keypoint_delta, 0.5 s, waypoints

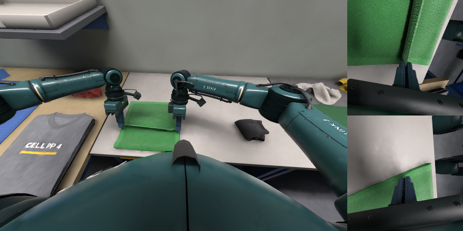R 21 463 295, -3 92 -39, -6 -39 -92, 3. L -234 462 312, -3 92 -39, -6 -39 -92, 4. Base. Head 4 52. Camera 1306, 0 79 62, 100 0 0

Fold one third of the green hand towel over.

R501517511498495488499497497 L499518511502497497501495488 E499500
